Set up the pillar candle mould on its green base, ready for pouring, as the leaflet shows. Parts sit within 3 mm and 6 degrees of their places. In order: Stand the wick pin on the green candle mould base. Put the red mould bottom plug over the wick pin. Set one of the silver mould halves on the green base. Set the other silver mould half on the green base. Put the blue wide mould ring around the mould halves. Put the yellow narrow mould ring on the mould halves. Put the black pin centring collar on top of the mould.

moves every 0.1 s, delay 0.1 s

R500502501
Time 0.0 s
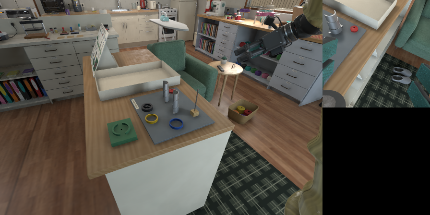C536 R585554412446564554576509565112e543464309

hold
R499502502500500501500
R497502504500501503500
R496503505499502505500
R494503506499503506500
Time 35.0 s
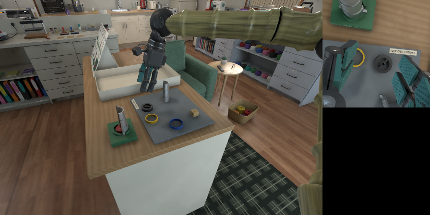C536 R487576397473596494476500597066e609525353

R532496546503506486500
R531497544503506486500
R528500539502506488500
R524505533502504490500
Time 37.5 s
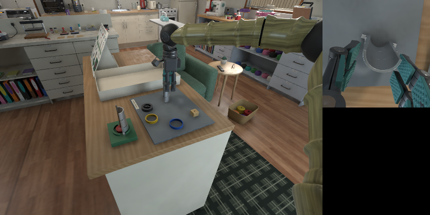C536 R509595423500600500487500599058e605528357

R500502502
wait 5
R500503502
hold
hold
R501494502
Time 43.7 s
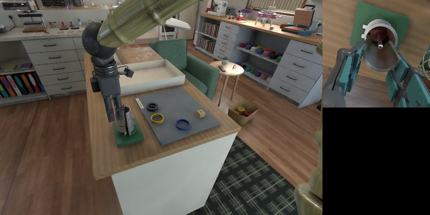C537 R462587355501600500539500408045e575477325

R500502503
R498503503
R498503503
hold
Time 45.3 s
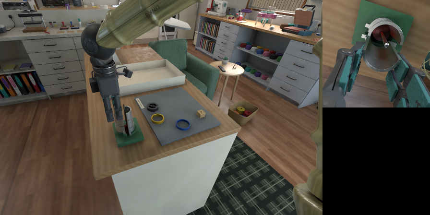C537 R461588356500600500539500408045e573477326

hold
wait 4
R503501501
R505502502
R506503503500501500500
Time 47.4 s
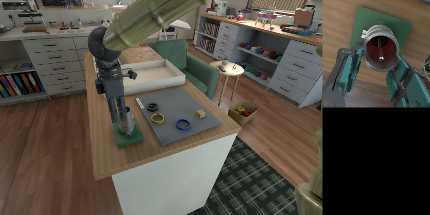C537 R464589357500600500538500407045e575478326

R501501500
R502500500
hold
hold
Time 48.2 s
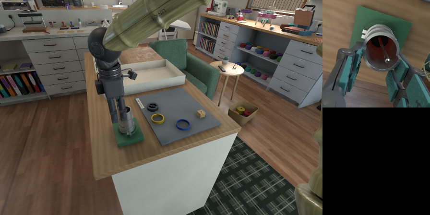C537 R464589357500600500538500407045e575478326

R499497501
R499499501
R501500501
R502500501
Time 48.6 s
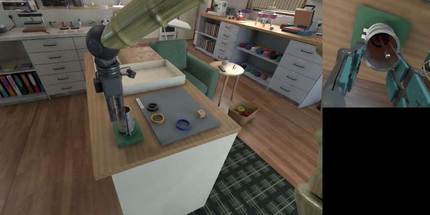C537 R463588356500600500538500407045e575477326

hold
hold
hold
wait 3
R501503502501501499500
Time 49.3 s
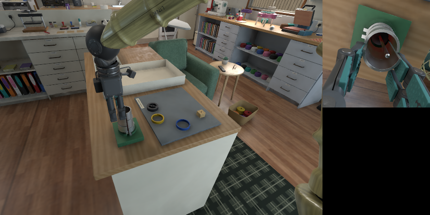C537 R463588356500600500538500407045e575477326

R502504503
R502503502501500499500
R503502502
R503501502
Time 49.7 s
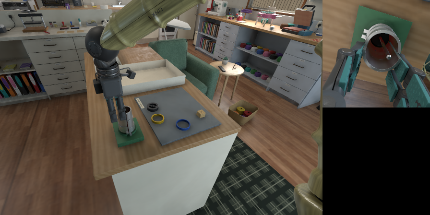C537 R464589357502600501537501407045e573477325

R503501502
hold
R502502502
hold
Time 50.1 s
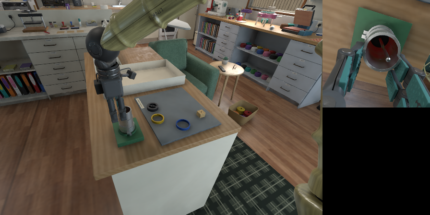C537 R464589357502600501537501407045e574477326

R502502501
R502503501
R501504501
R501505501
R501506501
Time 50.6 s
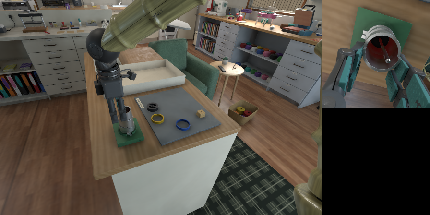C537 R464591357502600501537501407045e573477326

R501506502
R502505502
R501501499
R501501500
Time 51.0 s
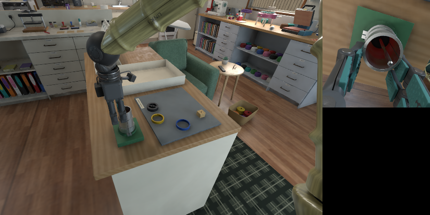C537 R464592357502600501537500407045e572477326

hold
hold
R502501501
hold
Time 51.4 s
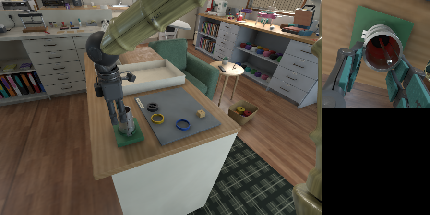C537 R464592357502600502537501407045e572477326

R502502501500500500516
R502501502
R502501502499500500500
hold
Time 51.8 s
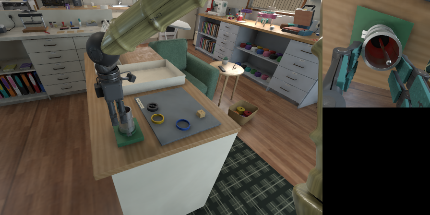C537 R464592357502600502537501407062e572477326

hold
hold
R501494502
R503486502500499500517
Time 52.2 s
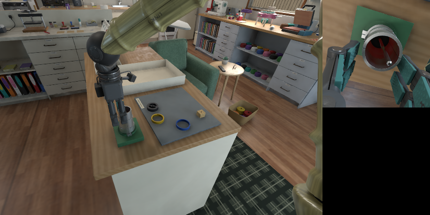C537 R464592357502600501537500407062e573477326

R510479503501495499500
R519477505502490497500
R532484508503481494500
R543494511505474492500
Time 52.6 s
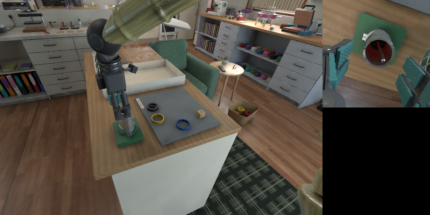C537 R469582358505600504548501413079e582476323

R549500513506471492500
R551502512507471493500
R551502512508471494500
R551501513509472494500
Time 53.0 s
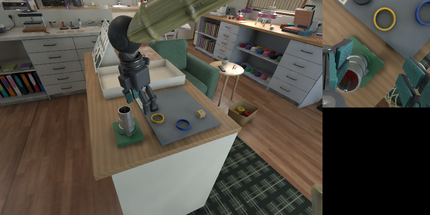C537 R490582362511598517581501442079e601479320

R551501514509472495500
R550502514509471496500e530508491
R548505514510471497500e536514491
R544508514510472498500e538518489
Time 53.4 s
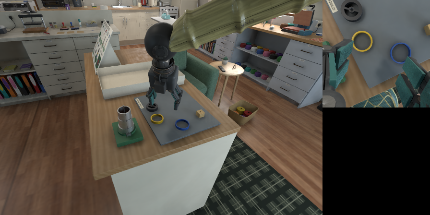C537 R510582368505594534598501483079e625489315

R533518512509474499500e532521493
R519529510508477499500e524520499
R502533509505485499500
R487530508502494498500
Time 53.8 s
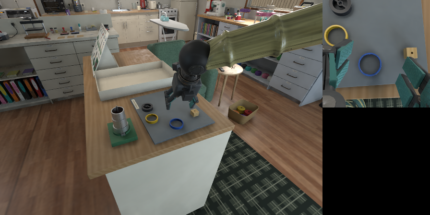C536 R516590374489588545598502520079e626502320

R485521503
R490508498
R498503499
hold
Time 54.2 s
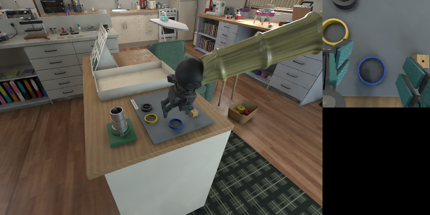C536 R516597375491588546597498523079e629502323

hold
hold
hold
hold
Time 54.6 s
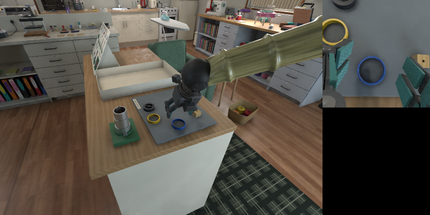C536 R519597374490588546598500522079e632503320

R494504506
R490504505
R494503503
hold
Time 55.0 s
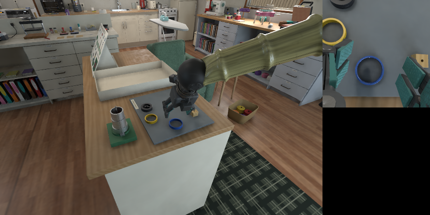C536 R516598375490588546597499522079e628502323

hold
hold
R499501501
hold
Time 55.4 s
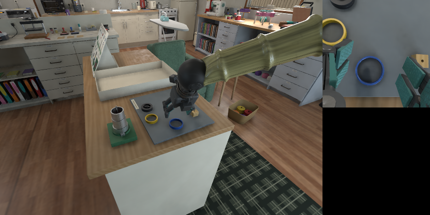C536 R515598375489588546597500522079e626502323

hold
hold
hold
hold
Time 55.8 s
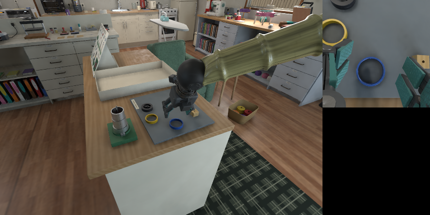C536 R515598375490588546597500522079e626502323

hold
hold
R500501500
R500500499
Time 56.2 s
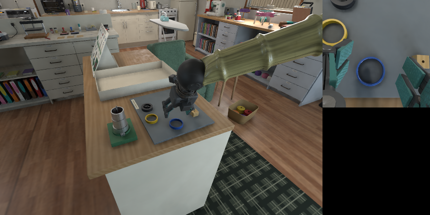C536 R516598375490588546597500522079e627502323

hold
hold
hold
R499510503503499501493
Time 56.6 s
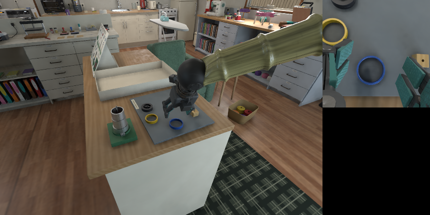C536 R516597375490588546597500522079e627502322

R499518504505498502500
R499525504506497502500
R499527504506497501500
R499520502
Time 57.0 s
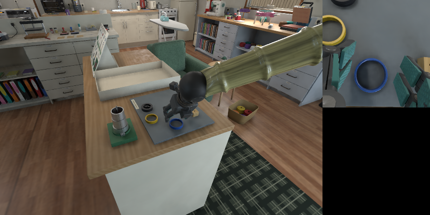C536 R515607376486584553597500526072e627506327

R499511501501500501500
R500505501
hold
hold
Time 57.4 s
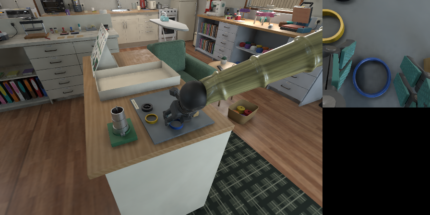C536 R515609376485583554597500526072e627508328

R499502501500500500476
hold
hold
hold
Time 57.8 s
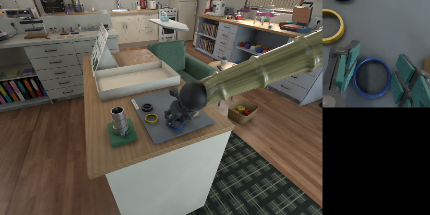C536 R515609376485583554597500526058e627508328

hold
hold
R500494501
R498485501
R491474499500496500500
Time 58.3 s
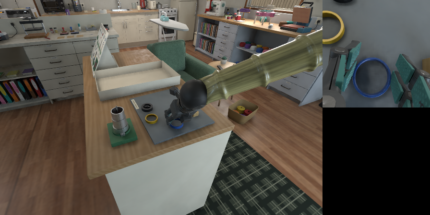C536 R515606376485583554597500526058e627506326

R481467498500492499500
R468469496499487500500e498482483
R458475493499484500500e492484491
R455478493500483500500
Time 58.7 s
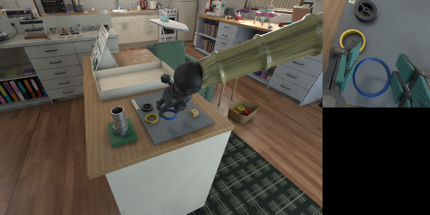C536 R502593374476583550590500543058e622500324

R454479493500483501500
R454479492500483501500
R455479492500483501500
R455479492500483501500
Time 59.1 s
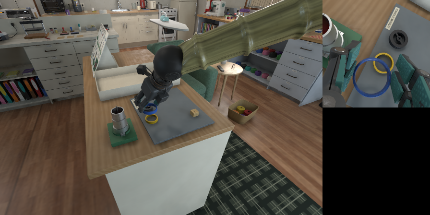C536 R482583370465583543577499564058e612495328

R455479492500483501500
R456480493499484501500
R459483494499485501500
R468492496500488501500
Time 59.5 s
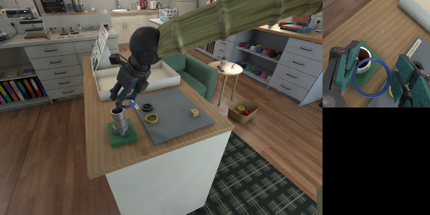C536 R463574366456583533559500581058e602494334

R477503497500492501500
R488514499500496501500
R496521501
R500517501
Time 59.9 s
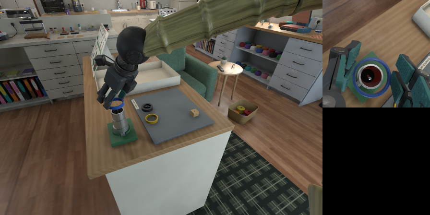C536 R456578364452583529553500585058e597496338

R500510501
R500504501
hold
hold
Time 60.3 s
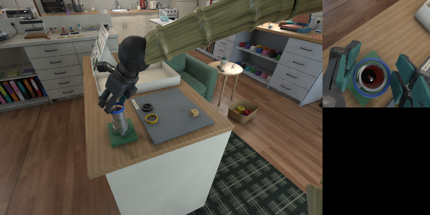C536 R457580364452583529553500585058e596496339

R500505502
R500510503
R501517503
R501521502
R501521502
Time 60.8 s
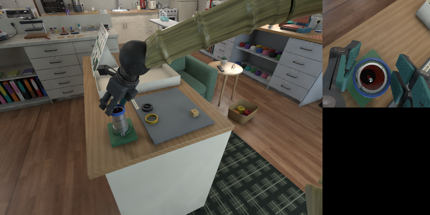C536 R457585365452583529553500585058e595497341

R500517502
R500512501
R500507501
hold
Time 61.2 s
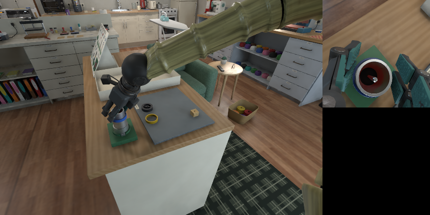C536 R457592365452583529553500585058e593498342

hold
R500501501
hold
R500502501
R500507501
R500513501
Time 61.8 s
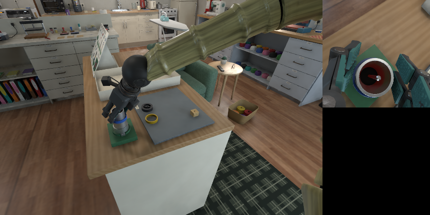C536 R457593365452583529553500585058e593498343

R499517501e502497496
R500518501e501498497
R500513502
R500507501500500500516
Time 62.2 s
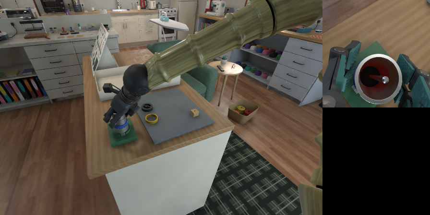C536 R457599365452583529553500585058e591500345

R500504501
hold
hold
hold
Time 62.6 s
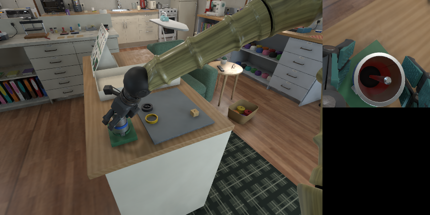C536 R457600365452583530553500585074e591501346

hold
R502493500
R505484498
R514475492500503500500
R524468488500507501500
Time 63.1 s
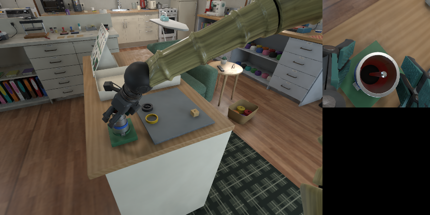C536 R460593363453583530555500584074e596498341

R531464488500510501500
R535467492501513501500
R535480506501515501500
R533495523501516501500
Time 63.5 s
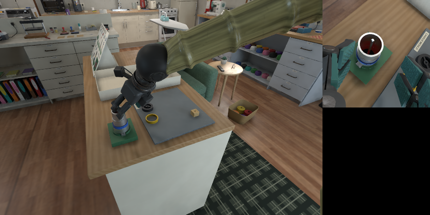C536 R474579361458581540569500572074e609493328

R527511537500516500500
R523519543501515500500
R520523542501513500500
R518526537501510500500
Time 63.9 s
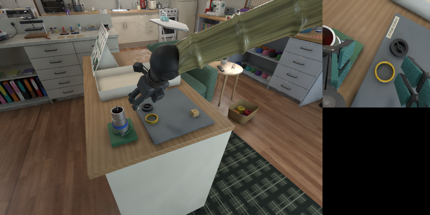C536 R485586377467580549583500556074e611495329

R511528524501507500500
R504527511
R501519504
R500511502
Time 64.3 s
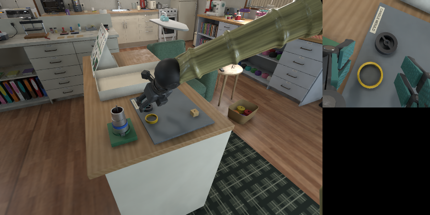C536 R488596383470580552586500551074e610499334

R500505501
R500503501
hold
hold
R499510503500500500494
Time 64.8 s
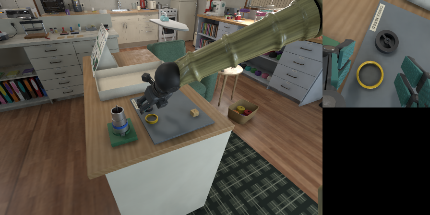C536 R488597383470580552586500550074e610499334

R498519504
R498527505
R499528504
R500521502
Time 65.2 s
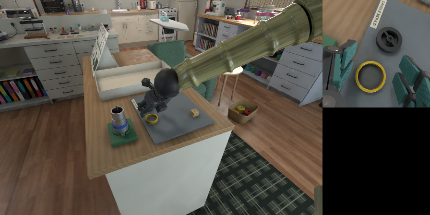C536 R488605384470580552586500550068e607503340

R500511501
R500505501
hold
hold
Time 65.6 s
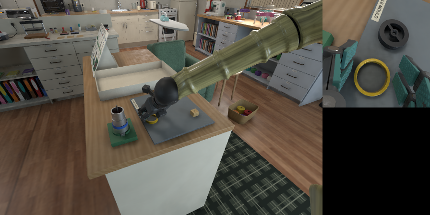C536 R488609384470580552586500550068e606505341

R500501501500500500476
hold
hold
hold
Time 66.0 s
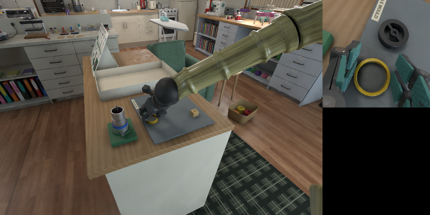C536 R488609384470580552586500550055e606505341

hold
hold
R500493502
R499482501
R497467499499496500500
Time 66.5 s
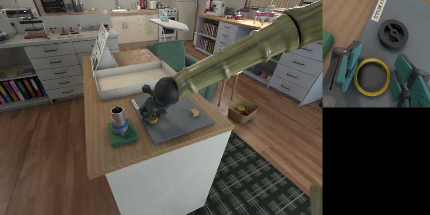C536 R488607384470580552586500550055e607502339

R494457497499492500500e521479466
R486453493500489500500e519481469
R477456487500486500500
R468463482500485500500
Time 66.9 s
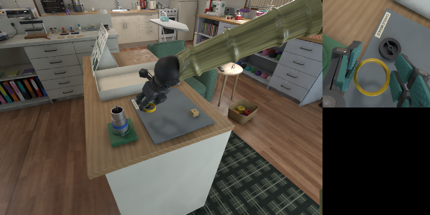C536 R483588381463580548579500561055e610496331

R462471479500485500500
R459477477500486501500
R460481477499488501500
R466489480499490501500
